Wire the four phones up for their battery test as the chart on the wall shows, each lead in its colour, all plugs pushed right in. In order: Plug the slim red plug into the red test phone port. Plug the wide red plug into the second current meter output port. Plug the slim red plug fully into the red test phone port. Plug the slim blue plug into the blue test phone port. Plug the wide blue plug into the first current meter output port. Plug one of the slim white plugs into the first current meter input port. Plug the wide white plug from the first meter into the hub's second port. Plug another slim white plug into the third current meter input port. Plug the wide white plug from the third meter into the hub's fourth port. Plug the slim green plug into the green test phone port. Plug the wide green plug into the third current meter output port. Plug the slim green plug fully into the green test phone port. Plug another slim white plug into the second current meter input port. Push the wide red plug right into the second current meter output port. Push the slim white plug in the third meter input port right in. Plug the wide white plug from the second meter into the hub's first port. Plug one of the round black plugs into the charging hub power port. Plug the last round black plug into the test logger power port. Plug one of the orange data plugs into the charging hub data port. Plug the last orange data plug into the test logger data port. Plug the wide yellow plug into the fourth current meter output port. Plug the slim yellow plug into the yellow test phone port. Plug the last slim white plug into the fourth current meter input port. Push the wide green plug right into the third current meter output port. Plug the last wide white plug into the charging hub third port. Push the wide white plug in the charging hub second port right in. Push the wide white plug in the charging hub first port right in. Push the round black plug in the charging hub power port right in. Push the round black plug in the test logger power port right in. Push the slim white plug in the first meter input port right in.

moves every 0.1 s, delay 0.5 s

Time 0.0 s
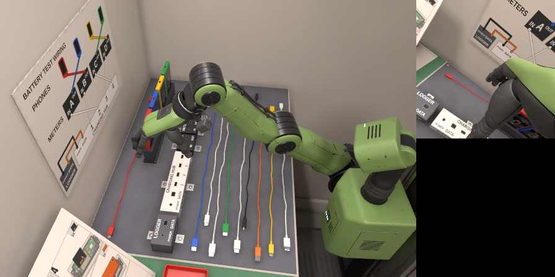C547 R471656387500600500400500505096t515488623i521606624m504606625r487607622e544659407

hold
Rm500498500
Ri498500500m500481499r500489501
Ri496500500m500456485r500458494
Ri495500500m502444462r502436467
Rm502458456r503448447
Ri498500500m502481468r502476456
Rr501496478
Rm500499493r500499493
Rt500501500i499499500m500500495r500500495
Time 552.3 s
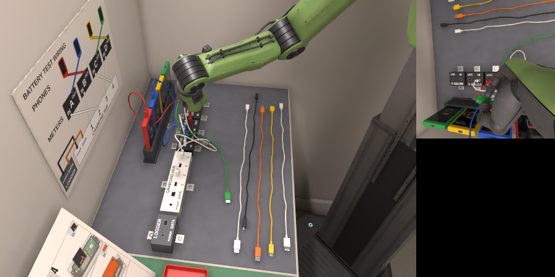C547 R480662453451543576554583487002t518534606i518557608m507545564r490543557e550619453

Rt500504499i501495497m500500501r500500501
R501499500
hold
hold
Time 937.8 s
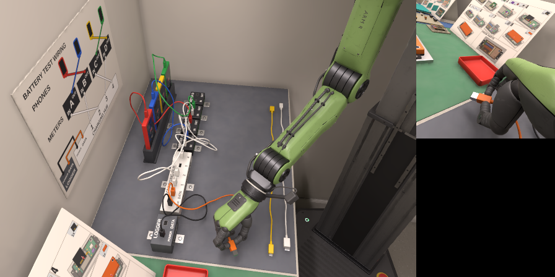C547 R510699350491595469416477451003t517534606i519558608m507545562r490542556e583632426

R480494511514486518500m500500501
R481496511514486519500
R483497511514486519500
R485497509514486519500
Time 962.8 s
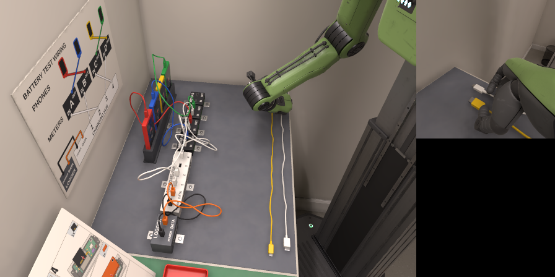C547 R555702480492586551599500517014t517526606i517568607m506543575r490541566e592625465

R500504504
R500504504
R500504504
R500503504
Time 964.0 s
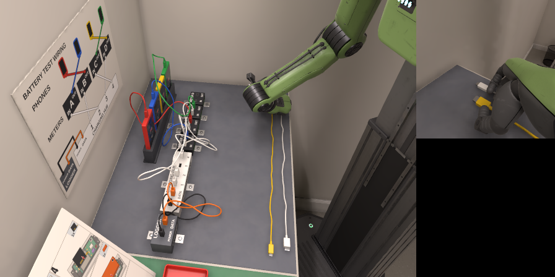C547 R555706483491585551599500517014t517526606i517568607m506543575r490541566e591625465

R500504499
R500500500
Ri499501502
Rr500499500
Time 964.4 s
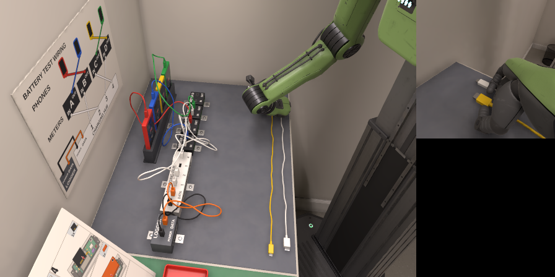C547 R555709483492586551599500516014t517526606i517567607m506543575r490541566e589626464

hold
hold
Ri499501501
hold
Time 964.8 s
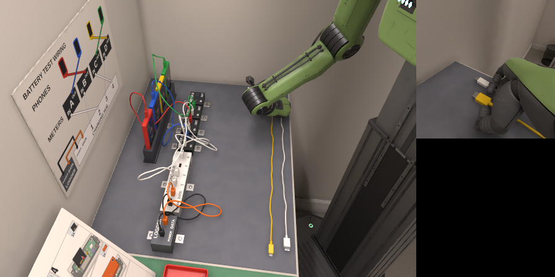C547 R555709483492586551599499516014t517526606i518567607m506543575r490541566e589626463

Rt500505500i500495500
R500501501
Ri501495500
R499502502i501495500
R498502502t500502500i500495500
Ri500495500
Rt500500499i500497499
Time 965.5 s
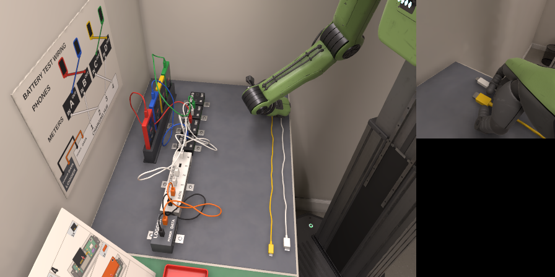C547 R555709483492586551599499516013t517527606i517566608m506543575r490540566e589626463

Rt501507496i502492495m500500497r500501498
Rt502513493i503487492r500500497
Rt502517492i503484491m500500497
Rm500500497r500500497
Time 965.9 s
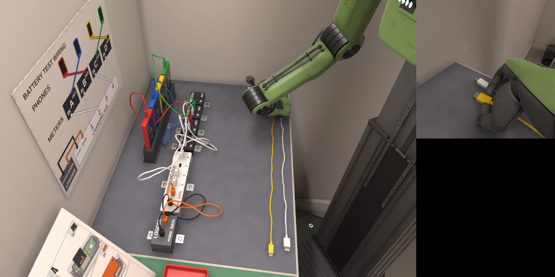C547 R556709483493585551599499516006t517531607i518562608m506543575r490540566e589626463

Rm500500497r500500497
Rt502516492i502483490m500500497
Rm500500497r500500497
hold
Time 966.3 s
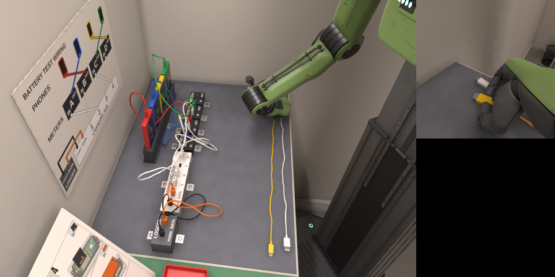C547 R555709483493586551599499516004t517532605i519560607m506543572r490540564e588626463

Rt503517491m500500497r500501497
hold
Rm500500497r500501498
R500501501
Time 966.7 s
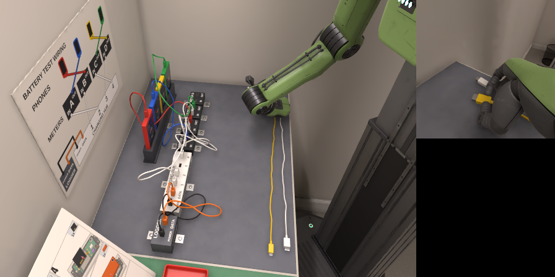C547 R555709483492586551599500516003t517533606i519560608m506543569r490540561e588626464

R500494500500499501500
R499485500500498503500m500501499r500501499
R496477500500497508500t502513493i503486492
R494473500499496514500t501508496i502490495m500501499r500501498
R493475499498496520500m500501499r500501499
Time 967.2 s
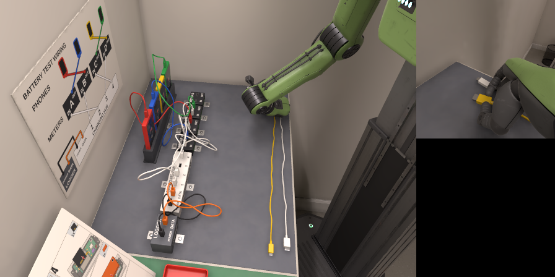C547 R555709483492586551599499516003t516533606i518560608m506543565r490541558e589626464

R492480499496498524500t502510495i501489494
R490484498494499526500t502512494i502487493
R487485497493500526500i502488493
R484486496492501525500t501509496i501491495
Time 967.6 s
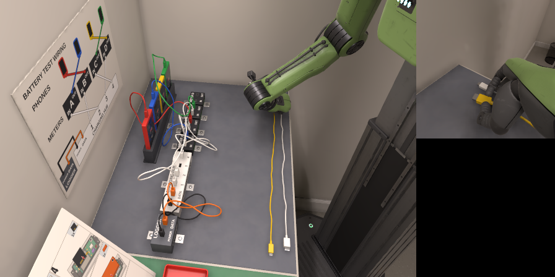C547 R554703483486585551598505519004t517533606i518560609m506544563r490542556e593624467

R480486496491502524500t501510495i501489494
R476487495489503524500t501508496i501491495
R472487493488504523500
R473490493490503517500t501510495i502490494
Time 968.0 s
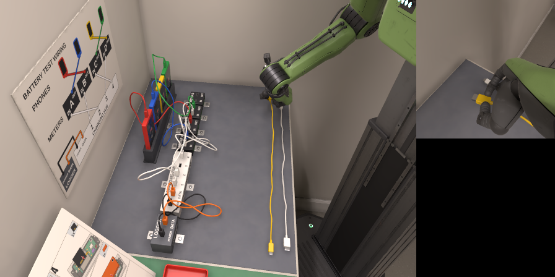C547 R549694482457578546590538521004t517533606i519559609m506545562r490543555e604616477

R478493495493502511500t501509495
R487496497496501506500t501508496i502491495
hold
hold
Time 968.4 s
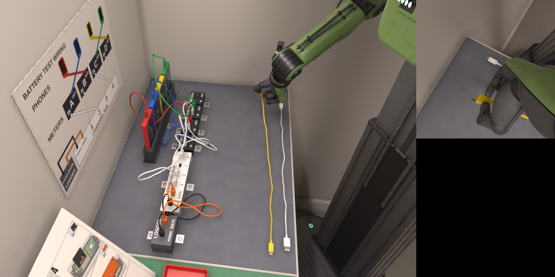C547 R540687480432563538571570511004t517533606i518559609m506545562r490543555e608607487

R500500500500499500500
hold
B500500501
B500500510
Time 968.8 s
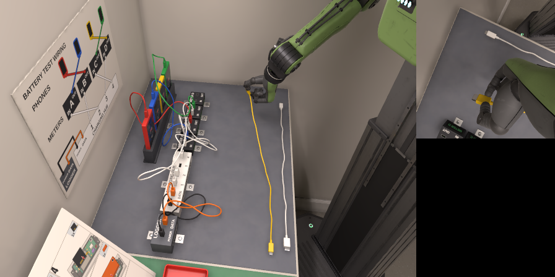C547 R530684478423553534557582500004t517533606i518560609m506545562r490543555e606604491

B500500527
B500500544
R499500499 B500500553
B500500552
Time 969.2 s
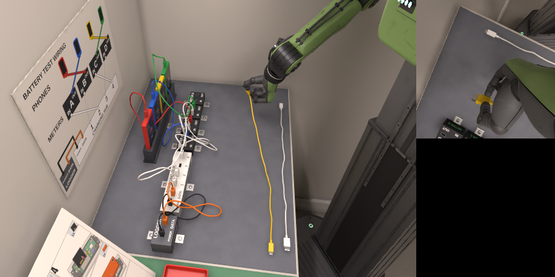C547 R530683478422553534556583500004t517533606i519559609m506545562r490543555e606604491

B500500541
B500500522
hold
R501500501
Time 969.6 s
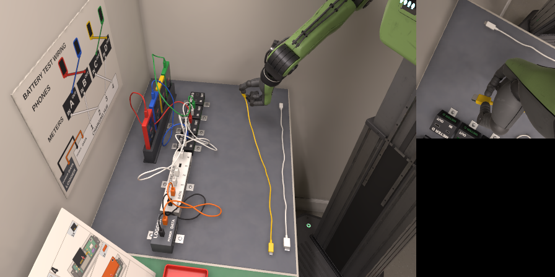C547 R525683472420553528556583504004t517533606i519559609m506545562r490543555e599604490

hold
hold
hold
R493503500496503504500
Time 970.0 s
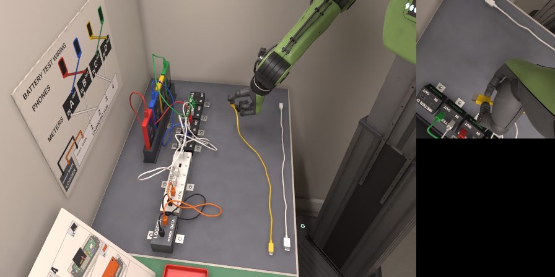C547 R516684460417553518555583511004t517533606i519559609m506545562r490543555e588604488

R485507502491506508500
R479510504486509511500
R477511505481510512500i502490494
R479510505478510512500t501510495i502489493
